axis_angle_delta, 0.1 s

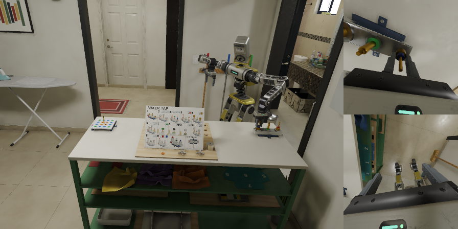R 404 9 263, 0 0 -100, 0 -100 0, 110. L 300 595 80, 0 0 -100, 95 -30 0, 27. Base. Camera 1622 1713 927, -39 -81 -44, -91 42 3

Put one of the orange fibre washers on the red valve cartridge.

right position: 0.0 0.0 0.0
left position: 0.1 -0.1 3.0; rotation: 0.11 -0.22 -0.97 0.3; gripper: 3.2
base: 0.0 0.0 0.0
